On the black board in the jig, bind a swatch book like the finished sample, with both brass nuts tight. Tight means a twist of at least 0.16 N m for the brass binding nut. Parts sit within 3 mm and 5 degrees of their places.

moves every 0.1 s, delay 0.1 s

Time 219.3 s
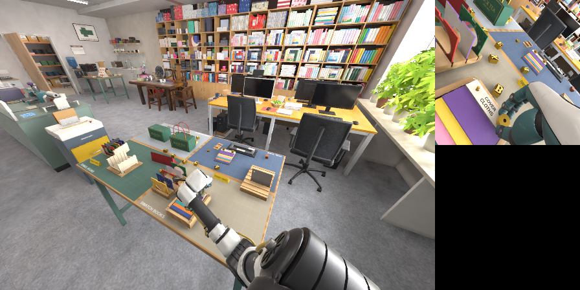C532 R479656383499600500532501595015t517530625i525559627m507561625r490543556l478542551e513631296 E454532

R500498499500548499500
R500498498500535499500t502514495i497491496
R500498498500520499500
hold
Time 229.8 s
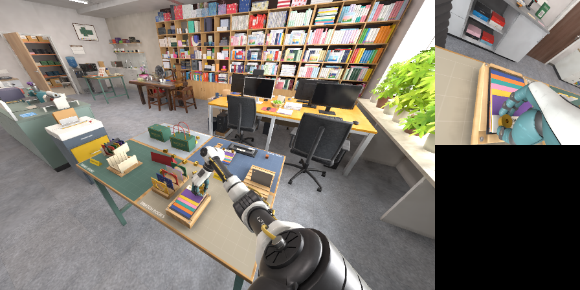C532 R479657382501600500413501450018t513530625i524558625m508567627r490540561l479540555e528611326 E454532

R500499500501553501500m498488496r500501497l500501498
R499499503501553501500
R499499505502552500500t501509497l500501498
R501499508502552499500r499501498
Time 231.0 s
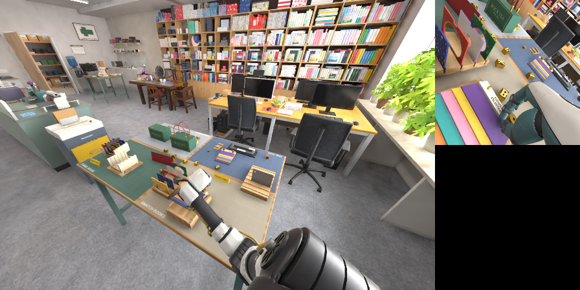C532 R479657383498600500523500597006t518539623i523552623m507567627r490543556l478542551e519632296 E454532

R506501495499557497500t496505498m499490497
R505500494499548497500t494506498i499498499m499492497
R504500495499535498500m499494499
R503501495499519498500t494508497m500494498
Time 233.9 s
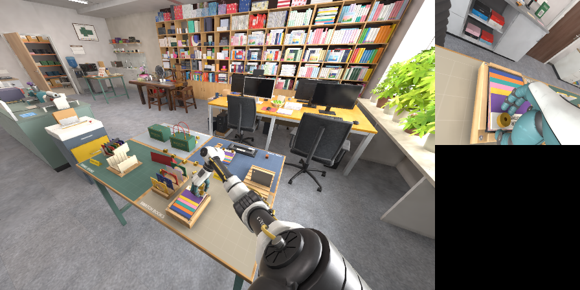C532 R479657382500600500421500439033t515523624i524571625m506570625r490541566l479539559e525610326 E454532

R501498498m500501500
hold
Rm500499500
hold
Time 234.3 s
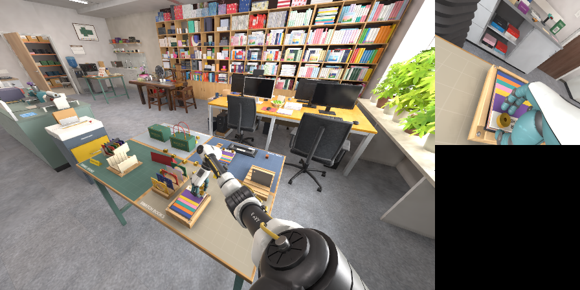C532 R479657382500600500430500429034t515523624i524571625m506572625r490541566l479539559e521608328 E454532

hold
hold
R499498499
hold
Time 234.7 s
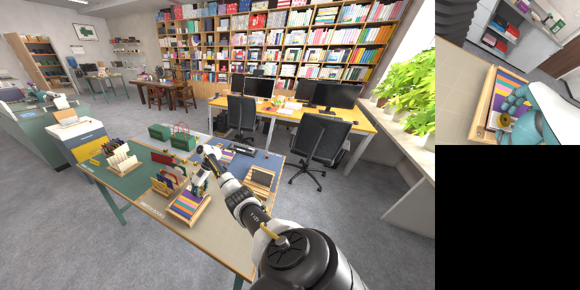C532 R478658382500600500430500429033t515523624i524571625m506571625r490541566l479539559e520608328 E454532

hold
hold
Rt500504500i500496500m500496500
hold
Ri500496500m500496500
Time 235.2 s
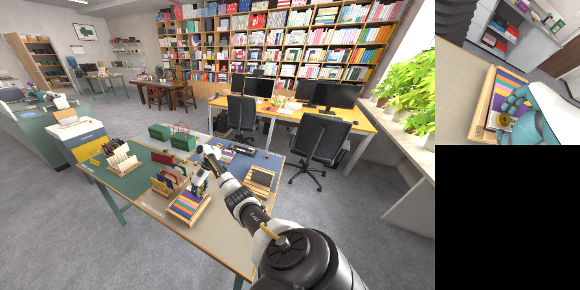C532 R478658382500600500430500429027t515526624i524568625m506568625r490541566l479539559e520608328 E454532

Rt500503500i500496500m500496500
Rt500503500i500496500m500496500
Rt500503500i500496500m500501500
Rt500499500i500496500
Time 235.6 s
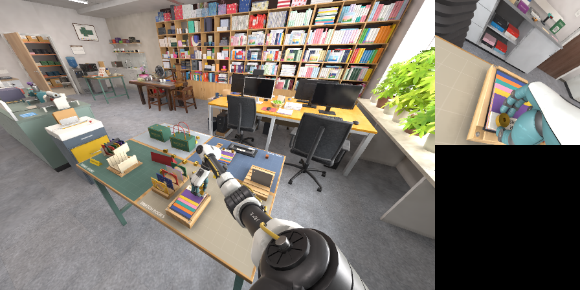C532 R478657382500600500430500429022t515528624i524563625m506566625r490541566l479539559e520608328 E454532

Ri500496500
Rt500501500i499500500m500499500
Rt500507499i499498499m500496499r500500498l500500499
Rt501510498i499496499m500495499r500500497l501500497
Ri499496499r500500497
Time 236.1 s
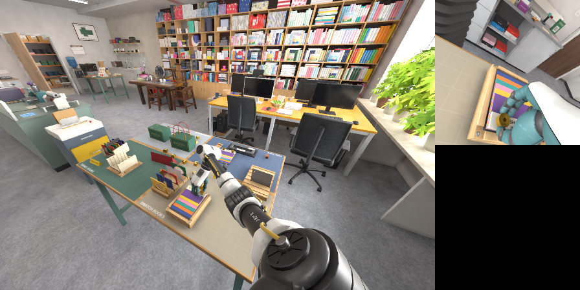C532 R478657382500600500430500429020t515529624i524562625m506566625r490541565l479539558e520608328 E454532

R500498498500507500500t501509498i499495499m500494499r500500497l501501497
R500498498500520500500m500494498r500500497
R501499499500535499500t501511497r500500497l500500498
R502499500500546499500t503512497m499493497r500500497l500500498
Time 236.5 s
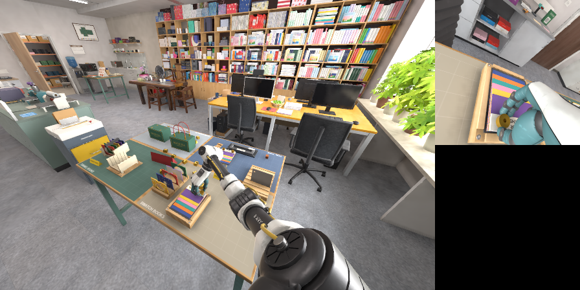C532 R478657382500600500414500448021t512529624i523560625m508568626r490540561l479540555e529611326 E454532

R501499500501552500500t504512497l500500498
R501500501501554500500r500501497l500501498
R499500502501552501500i500497499l500501498
R499499501501551500500t500508498i499494498m500495499r500501498
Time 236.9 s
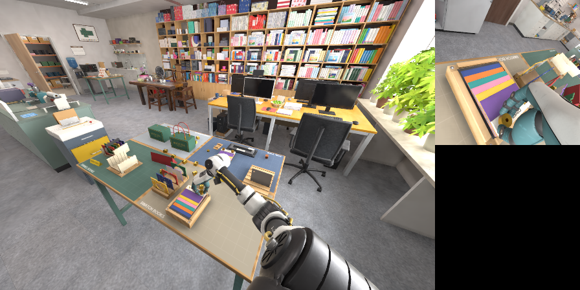C532 R478657383500600499402500518016t516532624i524560625m506564624r490541558l479540552e547618316 E454532

R499499500501550500500
R500499500501552500500t498509498r499501499l500501499
R501499500501554500500
R501499500500556499500
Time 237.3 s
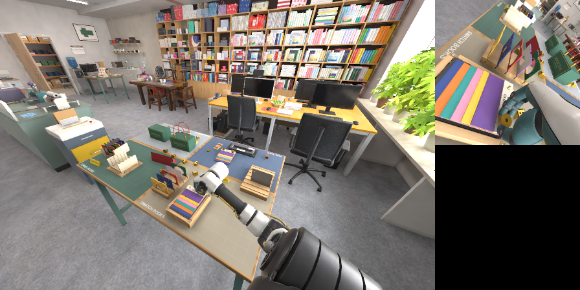C532 R478657383499600500438500578016t515532624i524560625m507564625r490542557l478541551e543627304 E454532

R501499500500557499500
R502499500500558499500t499508497m500497499r500501499
R502499500501558499500
R502499499501558499500t499509497m500496499
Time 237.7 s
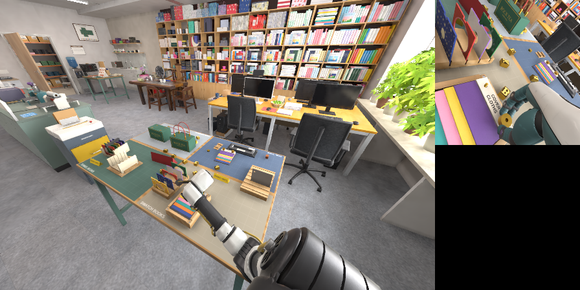C532 R479657383499600499503501600016t514531624i524560625m507564625r490543556l478542551e527633297 E454532

R502499499500558499500
R502499498500551499500
R502499497500542499500
R502498497500527499500
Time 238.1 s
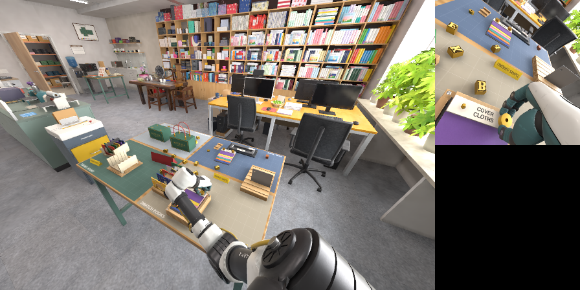C532 R479657383499600501570500571016t514531624i524560625m507564625r490543556l478542551e507629298 E454532

hold
hold
hold
hold
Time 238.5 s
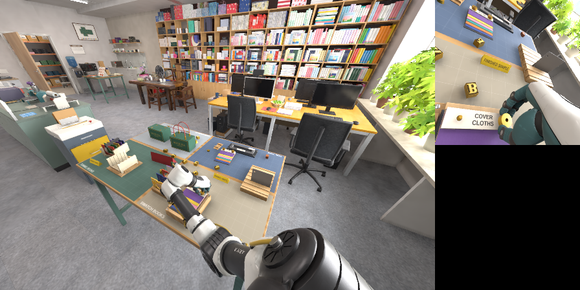C532 R479657382500600501582500558016t514531624i524560625m507564625r490543556l478542551e502626301 E454532

hold
R501500498499490500500t499505499i499496499m500497499
R501500498499477500500t500501500i500499500m500499500
R502499498500461500500t500499500i500502500m500502500
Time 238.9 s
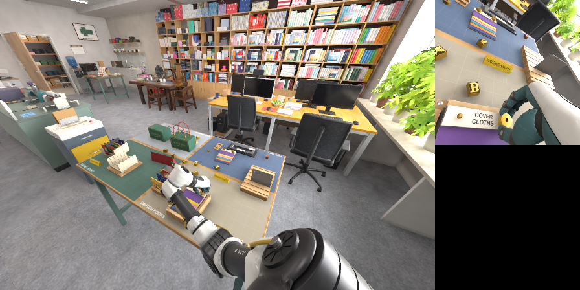C532 R479657382500600500576500564016t514531624i524560625m507564625r490543556l478542551e502626300 E454532

R502499498500448500500t500497500i500503500m500504500
R501498499500441500500t499494500i500508500m500508500r500500501l500500501
R500498500501440500500t500493500i500509500m500506500r500498504l500499504
R499497500501439501500t501496500i499508499m500503500r500499503l500499503
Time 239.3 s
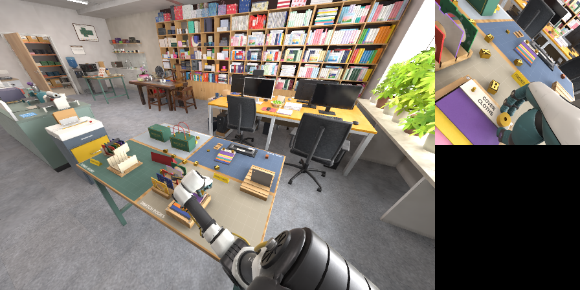C532 R479658383501600499518501598028t514526624i524567625m507570625r490543557l478541551e516632296 E454532

R499497499500439501500i500503500r500498506l501498505
R498496499500441501500l500500503
R497497498500442501500r500500504l500500503
R494497495500444502500i501495499r500500502
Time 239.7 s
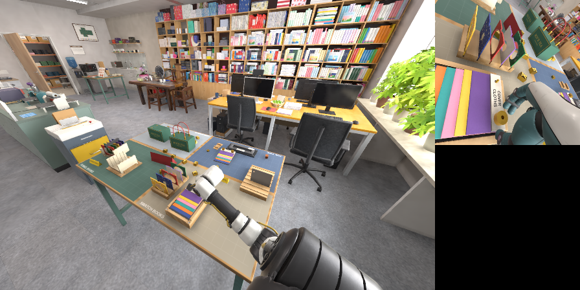C532 R480658383502600500441501580036t515523624i521576626m507572625r490540563l478540557e539629301 E454532

R492497492499445502500i503493499r500500502l501500502
R490497490498445502500i505492499r500500502
R490497487497445502500i507491499
R490498482496443502500i509492499m501500500l500499501
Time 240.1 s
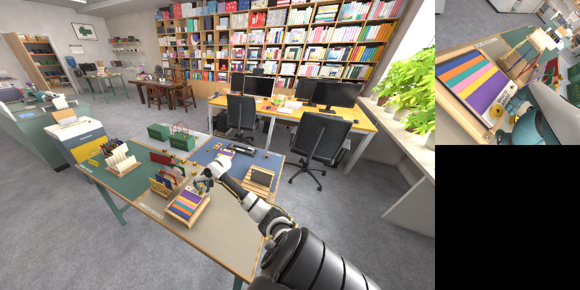C533 R479657385503600504401502514033t515523624i516571625m505571625r490540566l479540559e545617314 E454532

R492500478495441501500i510494500
R499497494500443501500i503501501
R500498501499451501500i499504501
R501498503499463501500
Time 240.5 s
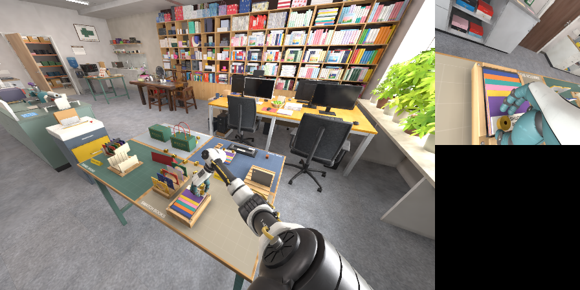C532 R479657383501600501418501443032t515523624i525568625m506571625r490540566l478539560e527611327 E454532

R500498501499479501500
R500497499
hold
hold
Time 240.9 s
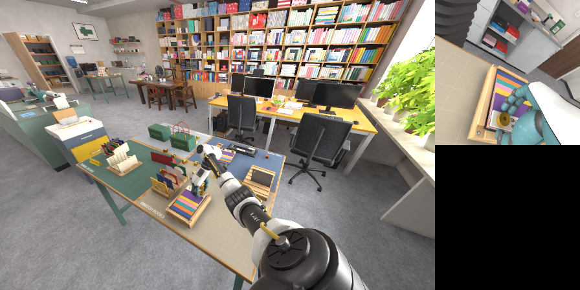C532 R479657382500600500430500429032t515523624i524570625m506571625r490540566l478539560e520608328 E454532

hold
hold
Rt500504500i500495500m500496500
hold
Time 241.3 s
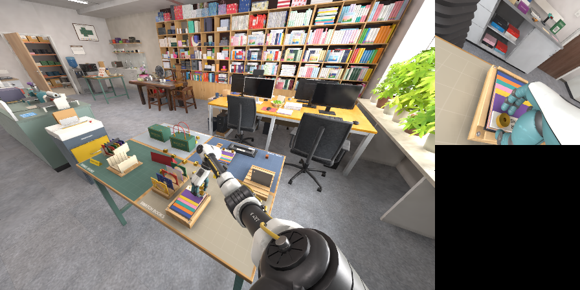C532 R478657382500600500430500429032t515523624i524570625m506571625r490540566l478539560e520607328 E454532

Rt500504500i500495500m500495500
Rt500503500i500495500m500495500
Rt500503500i500495500m500495500
Rt500503500i500495500m500495500
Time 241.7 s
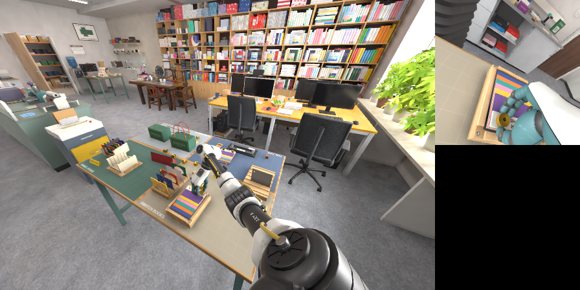C532 R478657382500600500430500429021t515528624i524564626m506564625r490540566l478539560e520607328 E454532

Rt500501500i500500499m500495500
Ri499498499m500499500
Rt500506499i499496499m500499499r500500499l501500499
Rt501508498i499494499m500498498r500500497l501500497
R501498498500504500500
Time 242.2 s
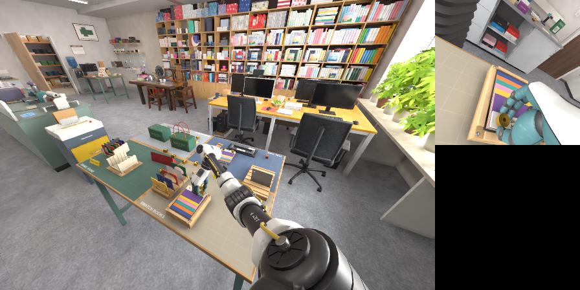C532 R478657382500600500430500429018t515529624i524562626m506562625r490540565l479539559e520607328 E454532

R500498498500516500500t500508498m500496498r500500497l501500497
R501499499501530500500i499494498m500496499r500500497
R501498499501543500500t501508498l501501498
R501498498500550500500t502509498i499494498r500500497l500500498
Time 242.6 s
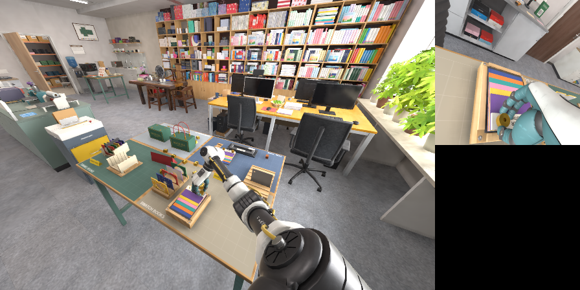C532 R479657383500600501413501451016t514530624i524562625m506561625r490540561l479539555e528611326 E454532

R500498498500552501500t503510497i499493498m500495498l500500498
R499498498500552501500t503511497r500501497l500500498
R499498498501551501500l500501498
R499498498501551500500t504511497r500501498
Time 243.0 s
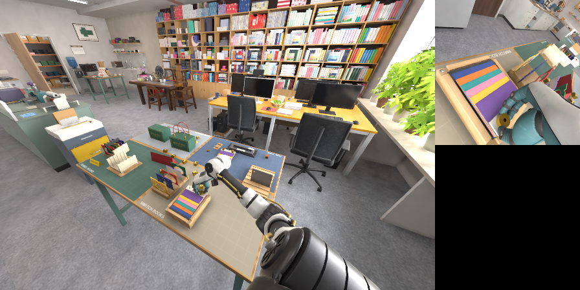C532 R478657382500600500404500530016t514530624i524561625m507561625r490541558l479540553e548619313 E454532

R499498498501551500500
R499498499500553500500
R499498499500556500500r499501499l500501499
R499498499501557500500
